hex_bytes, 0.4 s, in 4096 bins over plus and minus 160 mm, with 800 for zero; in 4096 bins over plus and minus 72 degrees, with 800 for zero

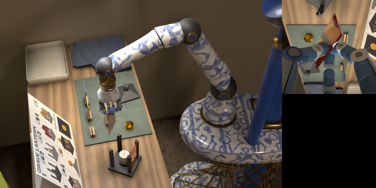R -135 1293 1129, -1 100 2, -96 -1 29, 0, tips 0 -9 146, 4 3 146, -5 3 146. Base. Camera 2384, -1 73 69, 100 1 0

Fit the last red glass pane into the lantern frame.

A206C888080380E870AFC800800800800800800800800800800800800
